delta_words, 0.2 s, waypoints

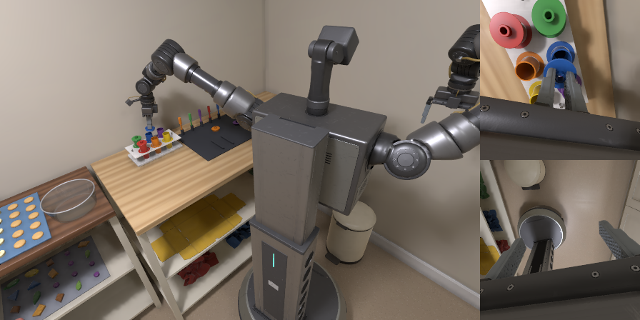R 686 482 811, 0 100 0, 78 0 -63, 110. L -503 609 1174, -17 99 -3, -20 0 98, 15. Base. Camera 754, -4 59 81, 100 7 0

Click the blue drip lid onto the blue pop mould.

R right 1 L left 9 down 19 near 1 close 6 B500500500
